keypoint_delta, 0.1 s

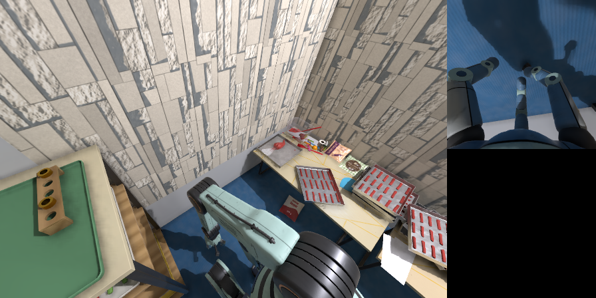R -62 1146 280, 1 100 -2, -98 2 18, 34, tips 0 -51 147, 11 7 148, -10 6 147. Base. Camera 1256, 0 73 69, 100 0 0

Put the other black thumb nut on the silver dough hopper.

R503503502490501498501499506t500500500i498499499m501499499 B500500500
